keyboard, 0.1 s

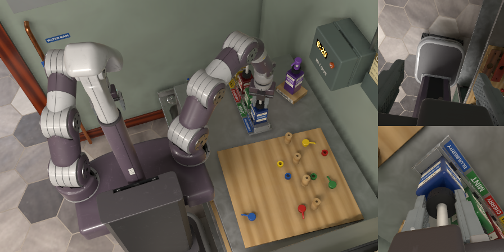R 187 1352 970, 0 100 0, -97 0 25, 37. L -415 1293 927, 0 100 0, 96 0 30, 94. Base. Camera 1511, -7 84 54, 100 8 0

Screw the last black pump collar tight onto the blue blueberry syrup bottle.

R> z20
